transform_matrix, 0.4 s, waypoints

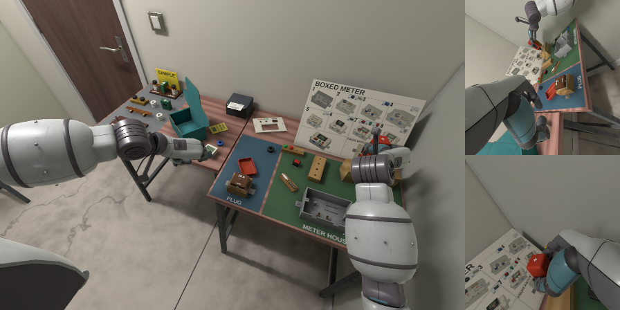R 716 -367 188, 85 6 -53, 6 -100 -1, 36, tips 21 30 153, 29 86 155, 5 86 155. L 541 256 151, 41 6 -91, -40 91 -12, 8, tips 24 -38 133, 26 -78 135, 9 -54 93. Camera 103 18 726, 64 15 -75, 22 -97 0
right matrix: 0.526 0.062 0.848 0.716 0.028 -0.998 0.056 -0.367 0.850 -0.006 -0.527 0.188; gripper: 0.036; thumb: 0.021 0.030 0.153; index: 0.029 0.086 0.155; middle: 0.005 0.086 0.155
left matrix: -0.818 -0.401 0.413 0.541 -0.413 0.909 0.065 0.256 -0.401 -0.117 -0.909 0.151; gripper: 0.008; thumb: 0.024 -0.038 0.133; index: 0.026 -0.078 0.135; middle: 0.009 -0.054 0.093

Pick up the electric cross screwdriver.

right matrix: 0.526 0.062 0.848 0.716 0.028 -0.998 0.056 -0.367 0.850 -0.006 -0.527 0.212; gripper: 0.021; thumb: 0.024 0.058 0.145; index: 0.030 0.067 0.149; middle: 0.007 0.076 0.151
left matrix: -0.818 -0.401 0.412 0.541 -0.412 0.909 0.065 0.256 -0.401 -0.117 -0.909 0.151; gripper: 0.007
